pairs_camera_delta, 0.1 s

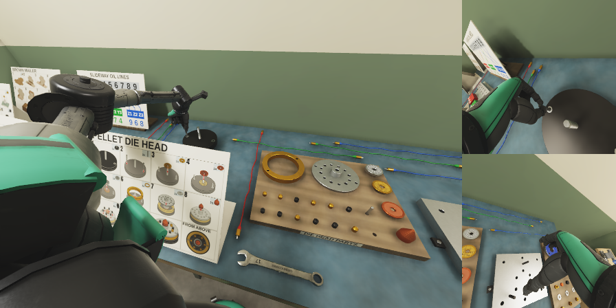R 637 -3 308, 3 75 66, 74 -46 49, 96, tips 15 -12 123, 21 106 124, 4 106 125, -13 107 122, -28 104 102. L -222 -126 830, 4 74 67, 59 52 -62, 0, tips 16 -38 124, 16 -57 125, 7 -45 63, -10 -43 56, -22 -42 51. Base. Head 38 39. Camera 517, -3 -76 -65

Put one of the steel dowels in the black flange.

R: position x=+0 y=+0 z=+0 thumb thumb_x=+0 thumb_y=+0 thumb_z=+0 index index_x=+0 index_y=+0 index_z=+0 ring ring_x=+0 ring_y=+0 ring_z=+0 little little_x=+0 little_y=+0 little_z=+0 | L: position x=+0 y=+1 z=+2 rotation rx=-0.5 ry=-1.0 rz=+1.1 thumb thumb_x=+0 thumb_y=-6 thumb_z=-2 index index_x=+1 index_y=+7 index_z=-2 middle middle_x=+0 middle_y=+0 middle_z=+0 ring ring_x=+0 ring_y=+0 ring_z=+0 little little_x=+0 little_y=+0 little_z=+0 | base forward=+0 left=+0 turn_left=+0.0
